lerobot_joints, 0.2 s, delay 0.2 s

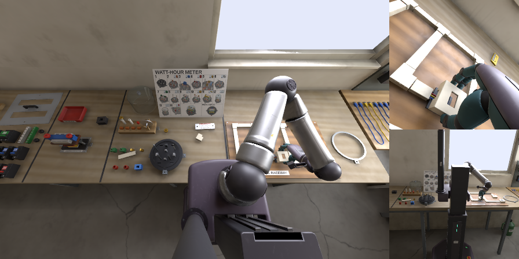R joints 28 81 -67 118 114 97 -148, 222 -330 909, 1 0 -100, 100 0 1, 51, tips 15 13 124, 24 79 125, 6 79 125, -10 42 56, -22 41 51. Torso joints 791. Base. Head 0 63. Camera 5 152 1657, 45 0 -89, 0 -100 0
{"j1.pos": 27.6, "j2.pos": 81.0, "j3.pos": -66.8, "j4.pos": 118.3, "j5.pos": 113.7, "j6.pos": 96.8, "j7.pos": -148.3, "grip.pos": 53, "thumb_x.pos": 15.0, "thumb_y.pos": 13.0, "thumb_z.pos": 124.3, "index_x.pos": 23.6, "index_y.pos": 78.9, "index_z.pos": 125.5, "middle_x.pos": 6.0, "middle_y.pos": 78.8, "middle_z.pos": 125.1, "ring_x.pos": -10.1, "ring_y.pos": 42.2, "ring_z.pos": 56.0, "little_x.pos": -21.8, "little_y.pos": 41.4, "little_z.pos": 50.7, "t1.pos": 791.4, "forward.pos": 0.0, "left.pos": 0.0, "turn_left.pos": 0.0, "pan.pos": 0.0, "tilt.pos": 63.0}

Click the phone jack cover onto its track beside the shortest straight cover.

{"j1.pos": 27.5, "j2.pos": 82.0, "j3.pos": -65.1, "j4.pos": 118.5, "j5.pos": 115.5, "j6.pos": 95.8, "j7.pos": -149.4, "grip.pos": 38, "thumb_x.pos": 17.0, "thumb_y.pos": 35.9, "thumb_z.pos": 120.3, "index_x.pos": 22.7, "index_y.pos": 67.8, "index_z.pos": 124.2, "middle_x.pos": 5.6, "middle_y.pos": 67.2, "middle_z.pos": 122.5, "ring_x.pos": -10.6, "ring_y.pos": 41.8, "ring_z.pos": 56.6, "little_x.pos": -21.4, "little_y.pos": 41.4, "little_z.pos": 50.6, "t1.pos": 791.4, "forward.pos": -0.1, "left.pos": -0.1, "turn_left.pos": 0.0, "pan.pos": -0.1, "tilt.pos": 62.8}
